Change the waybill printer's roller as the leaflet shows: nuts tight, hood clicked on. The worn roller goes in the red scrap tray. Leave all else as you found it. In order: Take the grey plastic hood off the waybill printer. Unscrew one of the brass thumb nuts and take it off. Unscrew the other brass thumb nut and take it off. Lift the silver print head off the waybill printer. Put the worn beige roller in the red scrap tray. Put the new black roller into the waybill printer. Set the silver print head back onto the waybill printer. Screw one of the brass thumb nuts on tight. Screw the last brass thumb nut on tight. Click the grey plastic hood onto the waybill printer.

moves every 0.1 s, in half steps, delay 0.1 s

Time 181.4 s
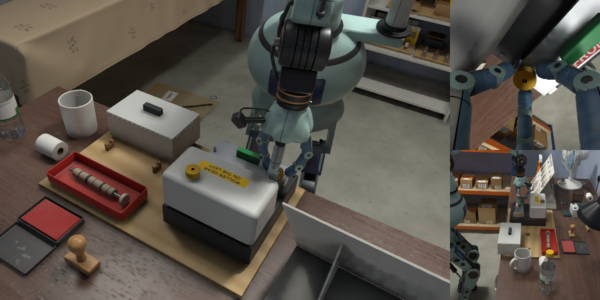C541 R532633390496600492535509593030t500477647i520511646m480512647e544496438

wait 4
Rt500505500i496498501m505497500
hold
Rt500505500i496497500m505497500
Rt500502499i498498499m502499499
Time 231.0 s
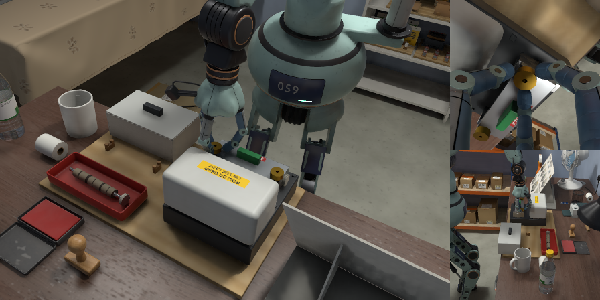C541 R502633407496600492546509589028t500478646i519511646m480510646e529495446

R500498500502472504500
R500494500502442504500
R500492500503414506500t500499500i501500500
R500492500505394509500m499501501
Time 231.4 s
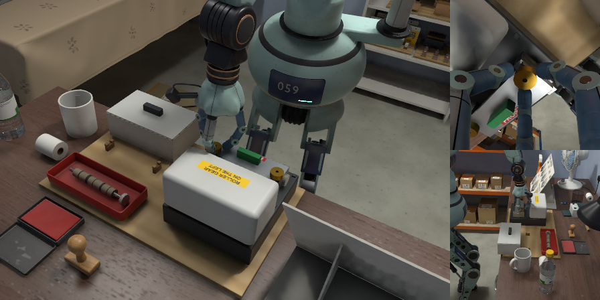C541 R502633407496600492517508598029t500477647i519511647m481510646e529494446

R500494500505386509500
R500498500505384509500
R500500500505386509500
R500500500505384509500t500501500
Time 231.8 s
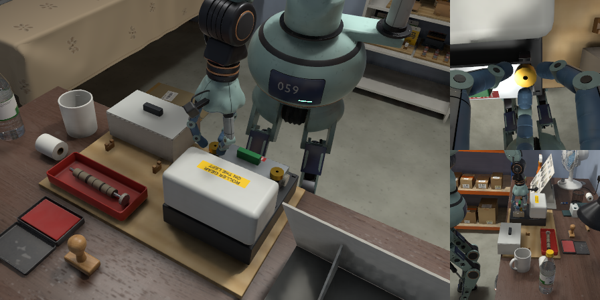C541 R502632407496600492437503577030t500476647i520511647m480511647e529493447

R500500500505386509500
R500500500505382509500
R500500500505384509500
R500500500505386509500
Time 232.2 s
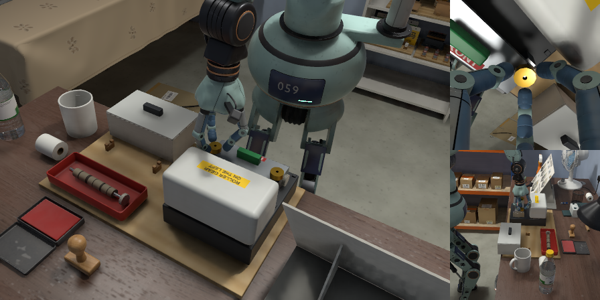C541 R502632407496600492401497512029t500477647i519511647m480511647e529493447

R500502498507386509500
R500502500507384509500
R500500500505384509500
R500498500505384509500
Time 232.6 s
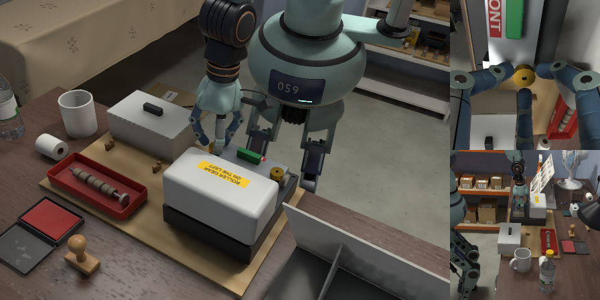C541 R502632407496600493426492433030t500477647i520511647m480511647e529494446

R500500500505384509500
R500500500505386509500
R500500500505386509500
R500500500505384509500
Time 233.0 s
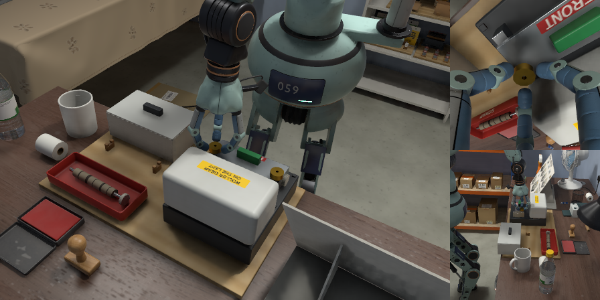C541 R502632407496600492505492400030t500477647i520511647m480511647e529494447

R500504500505386509500
R500508500505388509500m499501500
R500508500505402507500
R500508500505426507500
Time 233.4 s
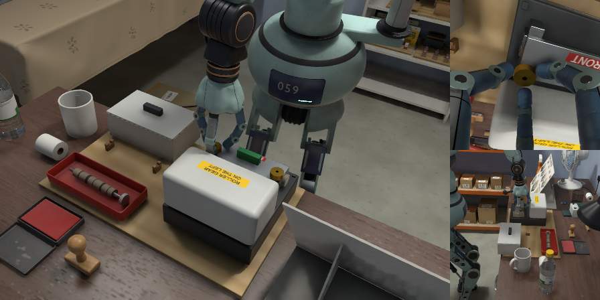C541 R502632407496600492579498438029t500477647i520511647m480511646e529494446

R500504500502460504500
R500500500500486502500
R500500500
R500500500500500500500
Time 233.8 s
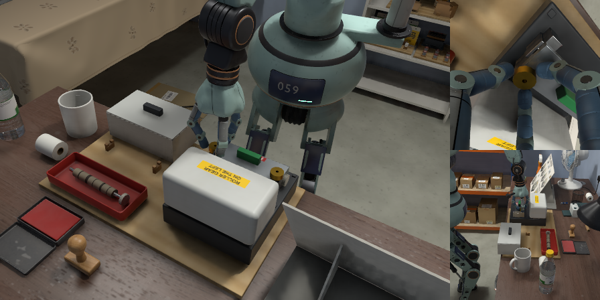C541 R502633407495600492595502470030t500477647i520511647m480511646e529495445

hold
hold
Rt500505500i496498500m504498500
hold
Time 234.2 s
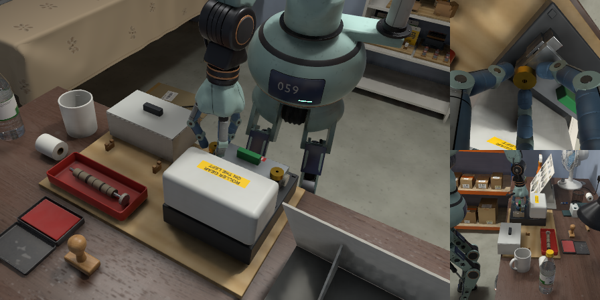C541 R502633407496600492595502470030t500477647i520511647m480511646e529495446

Rt500505500i495497500m504498500
Rt500499500i499500500m504498500
Rt500505498i494496497m506497498
Rt500511495i488493493m511493494
R500502500500504500500t500515493i483490490m516491490
R500500500500528498500m515491491
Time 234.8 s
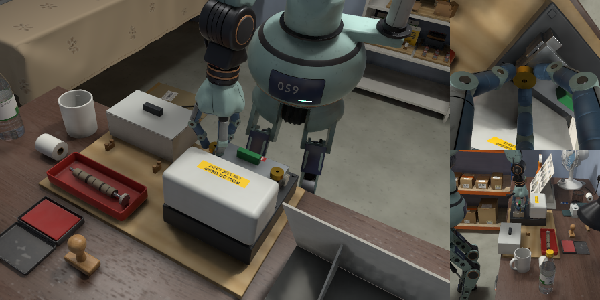C541 R502633407496600492595502470022t500481647i517510647m484510647e529495446

R500500500497558494500
R500500500495584493500
R500500500495604493500
R502500500495610491500
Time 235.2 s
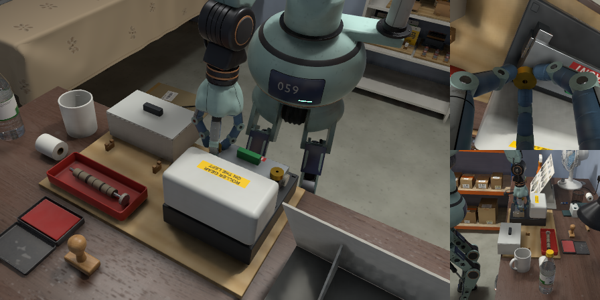C541 R501633407496600492576498435021t500482646i516509646m484509646e529495445

R502500500495612491500
R500500500495614491500
R500500500495614491500
R500500498493614491500
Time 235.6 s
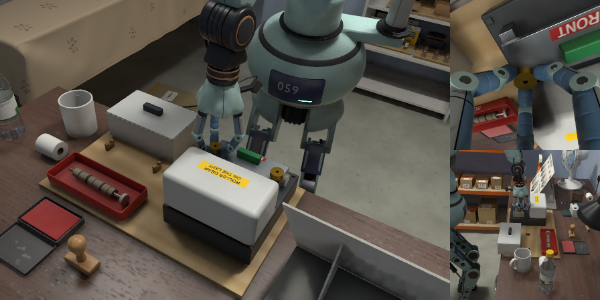C541 R501634407495600493503493400021t500482646i516510646m484510646e529495445

R500500498493614491500
R500500498495614491500
R500500498495612491500
R500500500493612491500
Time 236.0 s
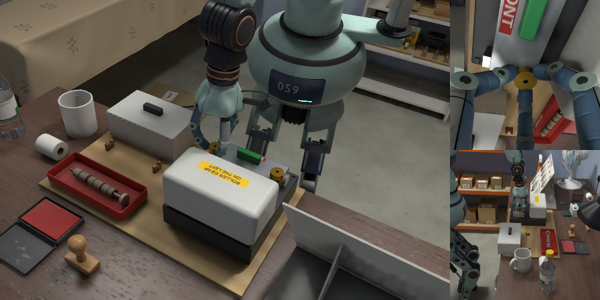C541 R502634407496600493425492434021t500482646i517509646m484510646e529495445

R500500500493614491500
R500500498493612491500
R500500498495612491500t500512495i483492491m513489492
R500500498495614491500
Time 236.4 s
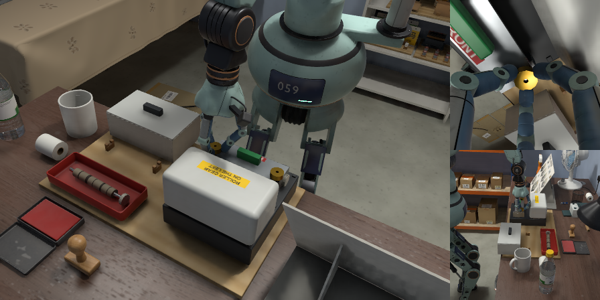C541 R502634407496600492401497512021t500482646i517509647m485511646e529495445

R500500500495614493500
R500500500495614493500i481495490m512487492
R500500500493616491500t500510495i483498492m508487494
R500500500493614491500t500511495i481499492m508485494
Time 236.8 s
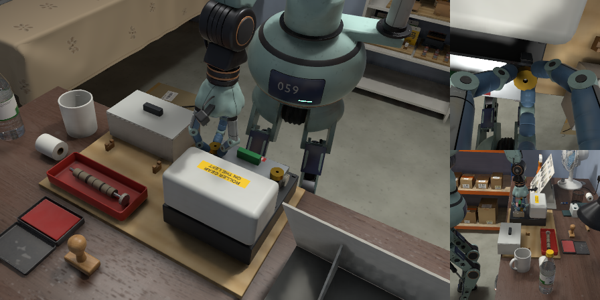C541 R502634407496600493444504583021t500482646i518505646m487512645e529495445

R500500500495610491500t500512494i480499491m509483492
R502500500497594492500i480501492m508480492
R502500500497572494500i480503492m506478492
R502500500498540498500t501513494i480505493m506476492
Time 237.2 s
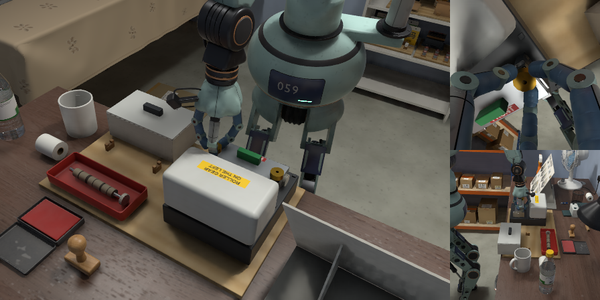C541 R501634407496600492520508598021t500482646i517503645m489516645e528495445

R502500500500514500500
R502500500500504500500
hold
hold
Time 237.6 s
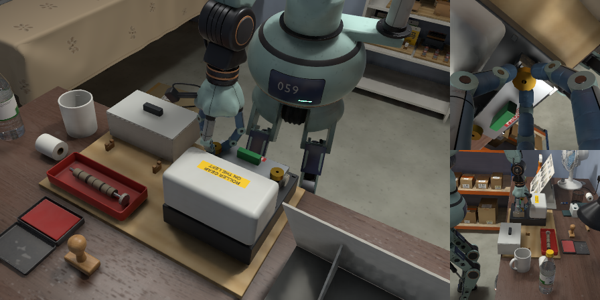C541 R501634407496600492538509592021t500481646i516507646m484511646e529495445

Rt500510496i488497495m510489494
Rt500503499i495500499m503495499
Rt500499500i501501500m499500500
Rt500497500i502502500m497501500
Rt500495500i503503500m495502500
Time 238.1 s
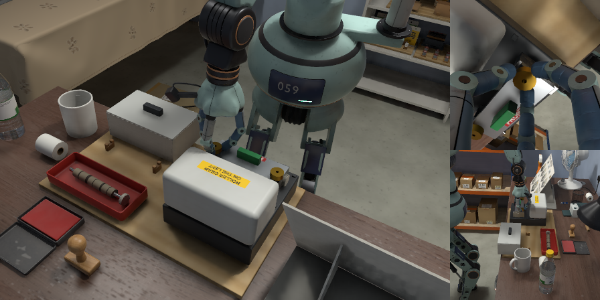C541 R501633407496600492538509592024t500479647i518507646m484512646e529495445

R500500500t500490500i508508500m489504500
Rt500492500i508508500m491503500
Rt500492500i505505500m494501500
Rt500494500m498500500
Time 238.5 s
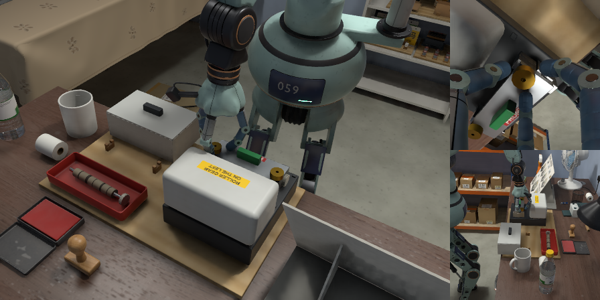C541 R502633407496600492538509592041t500473646i525514646m475515646e529495446

Rt500494500
Rt500494501
Rt500494501
R497496494
R497484494t500494501
R494470499502496500500
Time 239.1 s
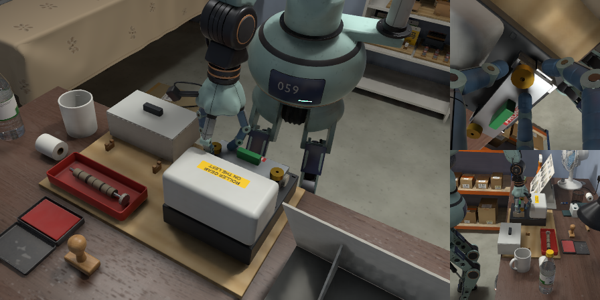C541 R502633407495600492538509592044t500470646i526515646m474515646e529494446

R483458514504482500500t500496501
R469454532504462502500t500501500
R450468552506440501500t500504500
R433488566508424503500
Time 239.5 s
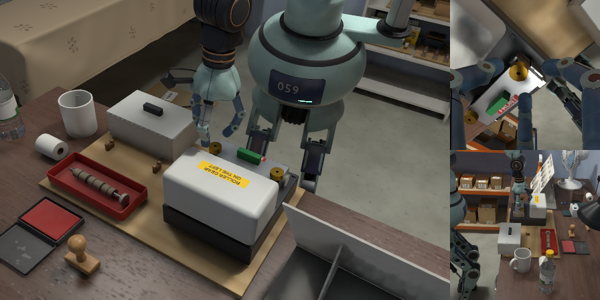C541 R498625410496600493525508597047t500466647i526515646m474515646e530490452

R428500571508416503500
R428502573506416501500t500501500
R430500573506416501500
R430500573506414501500
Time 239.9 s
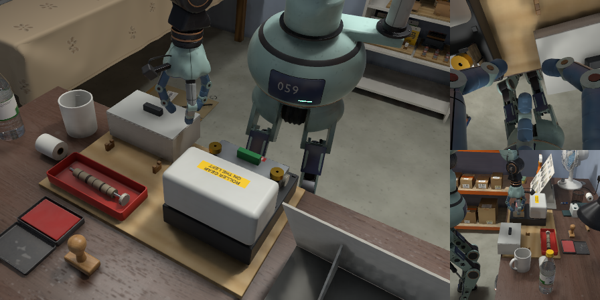C541 R483624425498600496466504594045t500469647i526515646m474515646e523489458

R439500565506424501500
R446500557506434501500
R460500541504452502500
R475502525502470500500
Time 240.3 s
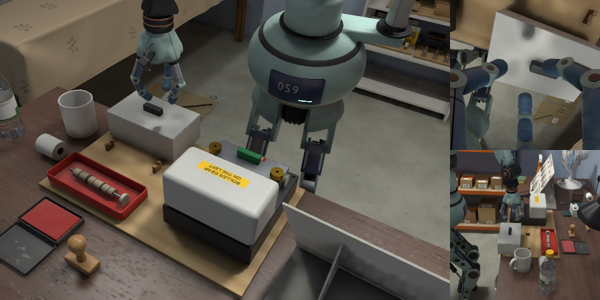C541 R469623441500600499418501557044t500470647i526515646m474515646e515491463

R487500514502484500500
R496500502
hold
hold
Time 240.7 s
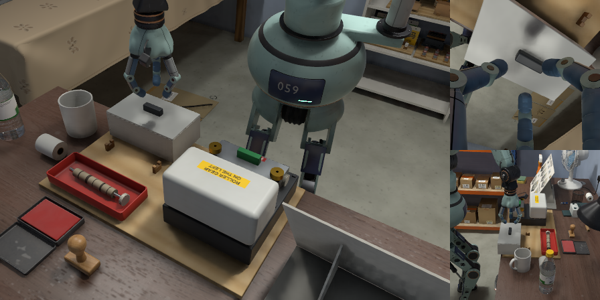C541 R466624443500600500412501548044t500470647i526515646m474515646e514491464

R500512502
R499526506
R497538506
R496540504
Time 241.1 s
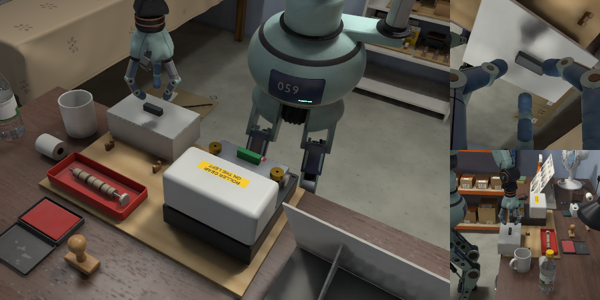C541 R466626444500600500412500548044t500470647i526515646m474515646e512493463

R498540502
R500536502
R500530502
R500526500
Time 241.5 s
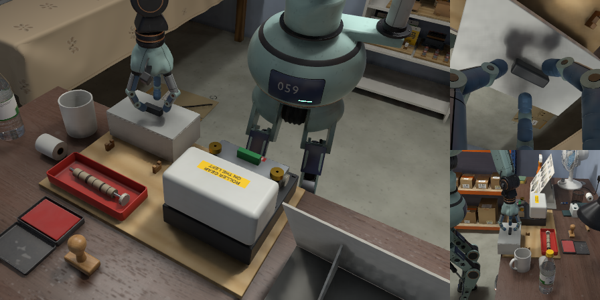C541 R466635444500600500412500548044t500470647i526515646m474515646e507498461

R500514500
R500504500
hold
hold
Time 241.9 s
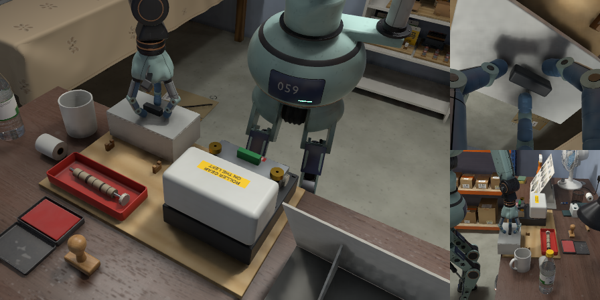C541 R466638444500600500412500548044t500470647i526515646m474515646e505500460

Rt500505500i496498500m504498500
hold
Rt500505500i496498500m504498500
Rt500505500i496498500m504498500
Rt500505500i496498500m504498500
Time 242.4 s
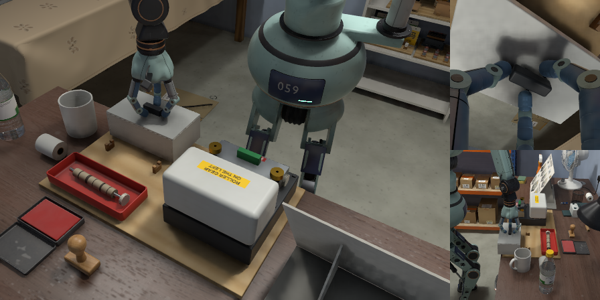C541 R466638444500600500412500548036t500474647i523513646m477513646e505500460

Rt500500499i496498500m504498500
Rt500499499i496498500m504498500
Ri496498500m504498500
Ri496498500m504497500
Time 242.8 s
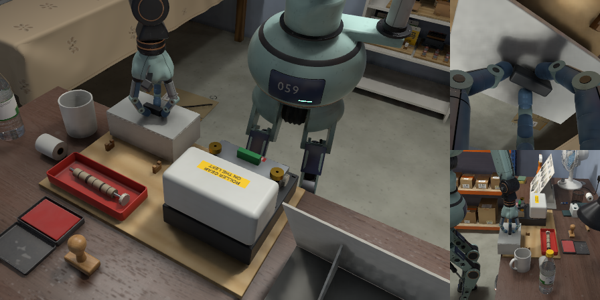C541 R466638444500600500412500548029t500475646i518511646m482511646e505500460

Ri496498500m504497500
Ri500499500m504497500
Ri501500500m504498500
Rt500505499i492496497m507496497
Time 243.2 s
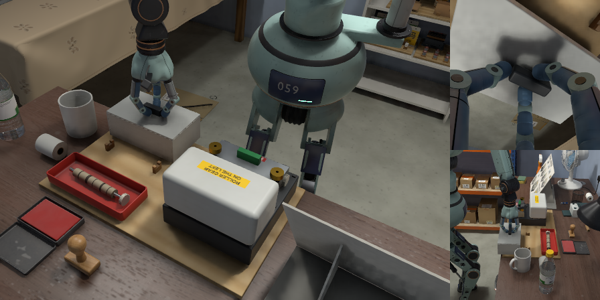C541 R466638444500600500412500548024t500474646i517509647m486508647e505500460

Rt500517493i477487486m520488486
Rt500524488i469483478m527484478
Ri471484479
Rt500521489i472485480m526486480
Rm526487481
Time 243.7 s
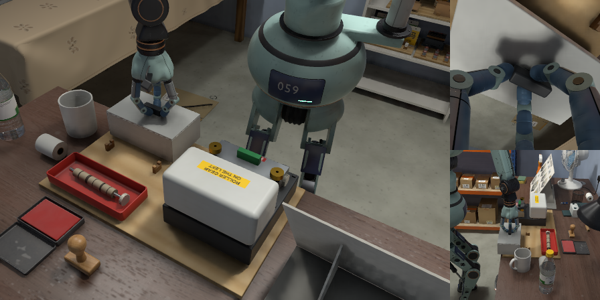C541 R466638444500600500412500548018t500478645i514507646m488506645e505500460

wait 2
R500484500
R500464500
R500440500
R500420500t500522489i471484478m528486479
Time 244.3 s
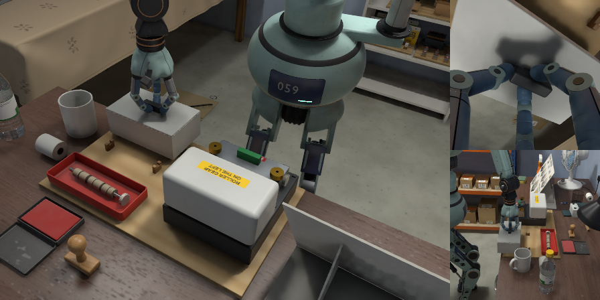C541 R466633444500600500412500548018t500478645i514508646m488506645e509495462

R502408500t500525487i468482474m531484475
R506406497502500500500t500527484i465480469m534482470
R517410486t500529483i463480467m535481468
R533420472t500528483
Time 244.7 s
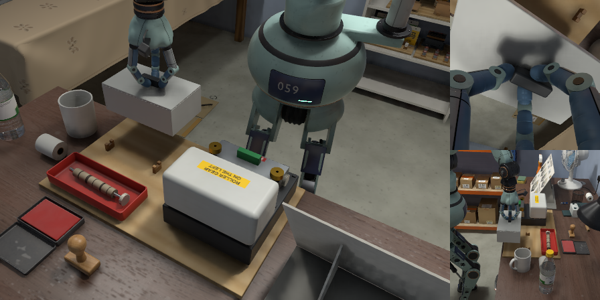C541 R466616444500600500412500548018t500479645i514508646m488506645e518488467

R553446456
R568468442
R577486435498500500500
R581496432
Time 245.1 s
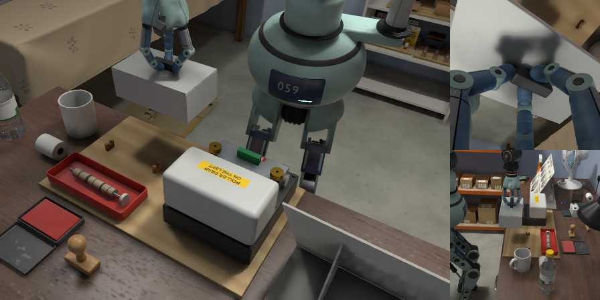C541 R479603434499600500412499548017t500479644i513508646m488506645e533481468

R581500434
R579500435
R579500435498500498500
R579500435t500527484m536482468
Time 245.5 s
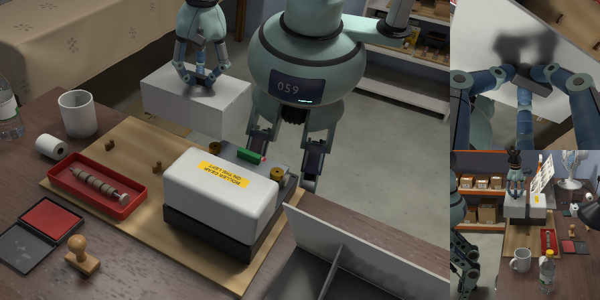C541 R494603421499600500412499548017t500479644i513508646m488506645e538480466

R581498432
R579500435
R572506441498500498500
R559516451
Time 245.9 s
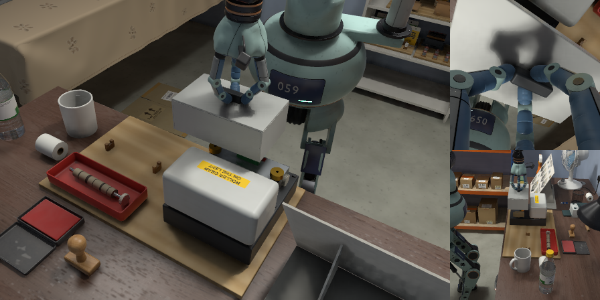C541 R512603407499600500412499548017t500479644i513508646m488507645e543481462

R535534470
R513550488
R502558498
R500558500
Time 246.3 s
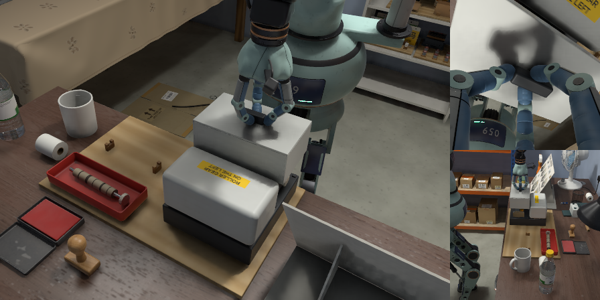C541 R520610400499600499412500548017t500479644i514508646m488507645e543484455

R500548500
R500536500
R500518500t500527485i463479466
hold
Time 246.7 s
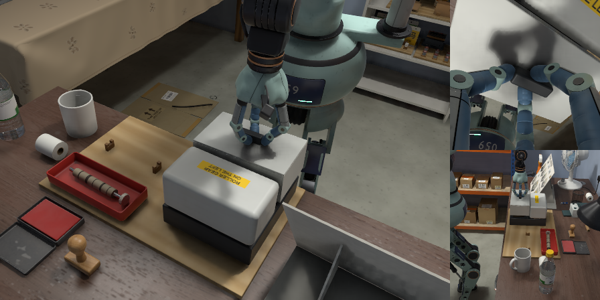C541 R520621400499600499412500548017t500479644i514508646m488507645e540489449

hold
R500504500500500504500
R502512498501500506500
R502514498
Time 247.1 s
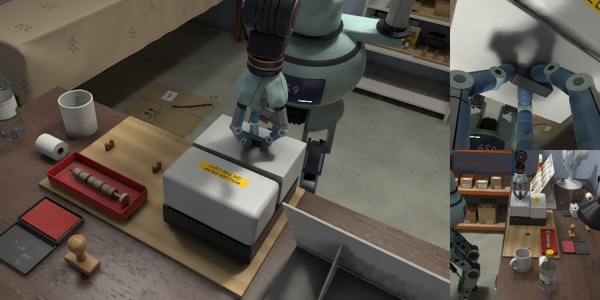C541 R520622400498600499412499548017t500479644i514508646m488507645e540489448

R500514498i463480466m536483469
R498516500
R500516502
R500520502
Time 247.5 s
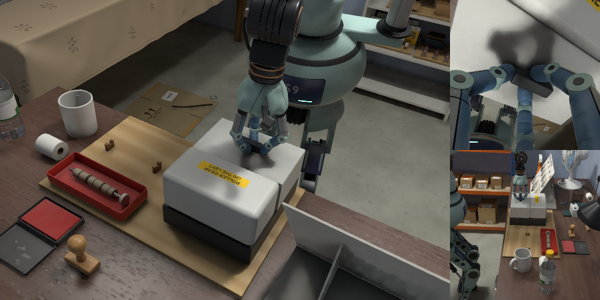C541 R520625399497600499412498548017t500479644i514508646m488507645e540491445

R500524502t500528484i464479468m534480469
R500526502
hold
R500526502500498502500
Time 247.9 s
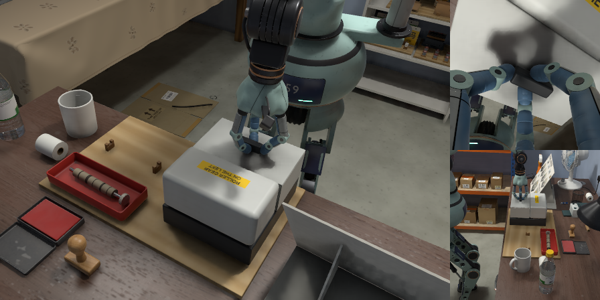C541 R520625399497600499413498548017t500479644i514508646m489506645e540491445

hold
hold
R500512502
R500500502
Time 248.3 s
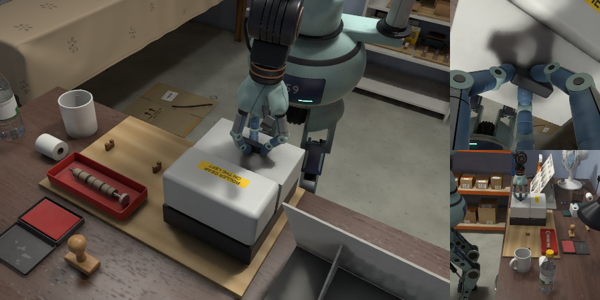C541 R520625399496600498412498548017t500479644i514508646m488507645e540491445

R500494502500500500500
R500490502
hold
R500496500
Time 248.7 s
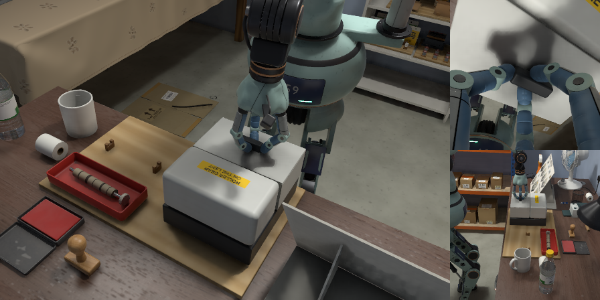C541 R520624400496600499412498548017t500479644i513508646m488506645e540490446

hold
hold
hold
R500490500
R500484500
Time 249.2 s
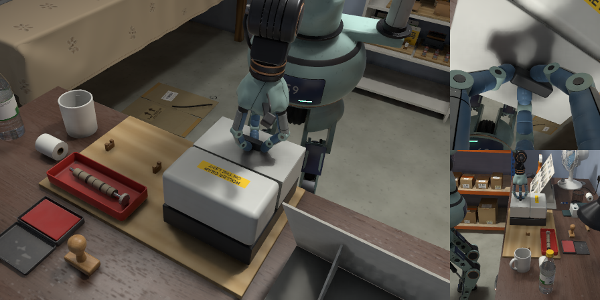C541 R520624400496600499412498548017t500479644i513508646m488506645e540490447

R500488500
hold
hold
R500504502
R500510504498500500500
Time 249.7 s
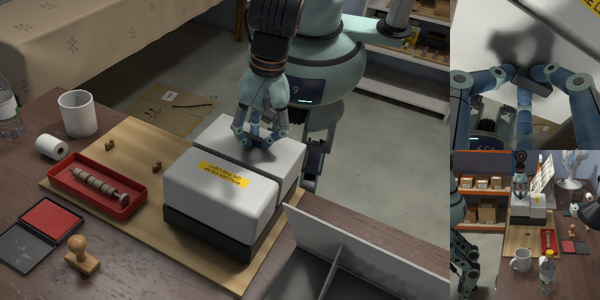C541 R520622399496600499412498548017t500479644i513508646m488506645e541489448

R500514504
R500516502
R500516500
R500516500
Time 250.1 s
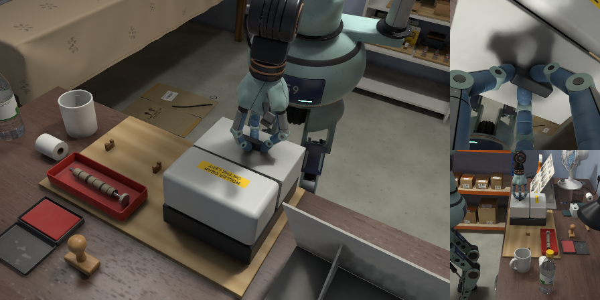C541 R520625400496600498412498548017t500479644i514508646m488506645e540490446

R500514500
R500520500m535482469
hold
hold
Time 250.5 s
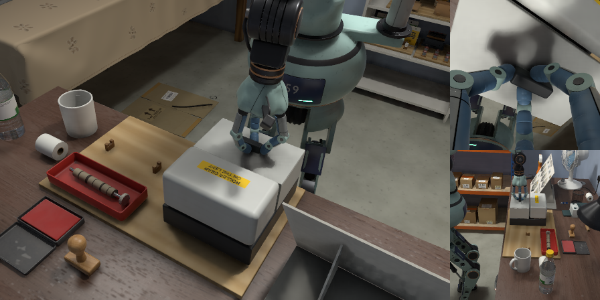C541 R520626400496600497412498548017t500480644i513508645m488506645e540491445

R500508498
R500498500
R500492500
R500490500
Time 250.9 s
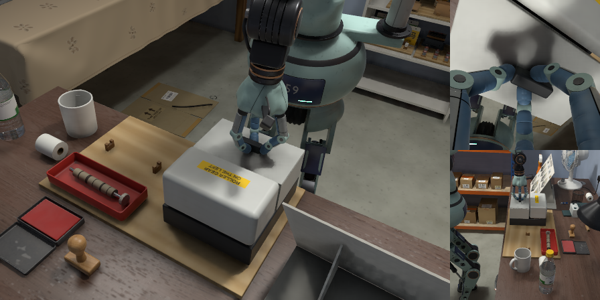C541 R520626400496600498412498548017t500479644i513508646m488506645e540491446

R502488498
hold
R500490500
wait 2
R500496500t500515493i479488487m520489487
R500500500t500500499i499500500m501500500
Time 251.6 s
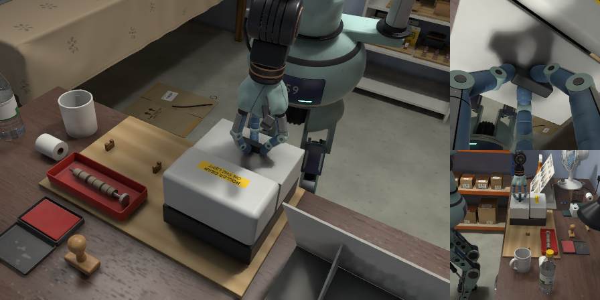C541 R520626400496600498412498548017t500480645i513508646m488506645e540491446

Rt500498500i502501500m498501500
Rt500496500i503502500m497502500
Rt500490501i512507500m488508500
R500498500t500476501i524513499m474516499
